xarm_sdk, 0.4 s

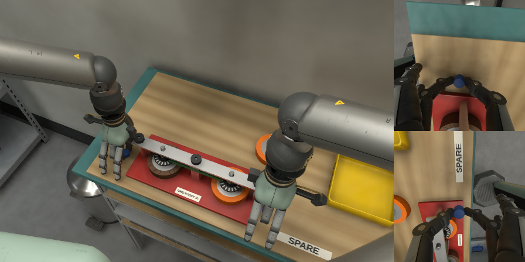R 389 -315 122, -5 2 -100, -97 22 5, 15, tips 0 -18 145, 23 77 145, 0 15 146, -23 77 145. L 543 81 30, -5 1 -100, 96 -27 -5, 15, tips 0 17 144, 23 -77 145, 0 -16 146, -23 -77 145. Base. Camera 80 -229 838, 57 12 -82, 16 -99 -4
right.set_servo_cartesian([388.5, -315.2, 121.7, 176.9, 0.5, -102.5])
right.set_gripper_position(102)
right.move_thumb(0.0, -18.1, 145.0)
right.move_index(23.0, 77.5, 145.2)
right.move_middle(0.0, 14.8, 146.2)
right.move_ring(-23.0, 77.5, 145.2)
left.set_servo_cartesian([542.7, 80.7, 30.3, -177.0, 0.1, 74.5])
left.set_gripper_position(104)
left.move_thumb(0.0, 17.3, 144.4)
left.move_index(23.0, -77.3, 145.5)
left.move_middle(0.0, -15.8, 146.3)
left.move_ring(-23.0, -77.4, 145.4)
base.move(0.0, 0.0, 0.0)

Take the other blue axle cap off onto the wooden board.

right.set_servo_cartesian([376.1, -330.9, 48.0, 177.3, 0.2, -105.5])
right.set_gripper_position(1)
right.move_thumb(0.0, -9.1, 142.0)
right.move_index(23.0, 77.1, 145.2)
right.move_middle(0.0, 0.7, 140.2)
right.move_ring(-23.0, 77.1, 145.2)
left.set_servo_cartesian([542.2, 81.0, 28.3, -176.7, 0.1, 74.4])
left.set_gripper_position(1)
left.move_thumb(0.0, 9.9, 142.1)
left.move_index(23.0, -77.2, 145.5)
left.move_middle(0.0, -1.9, 141.0)
left.move_ring(-23.0, -77.3, 145.5)
base.move(0.1, 0.1, 0.0)
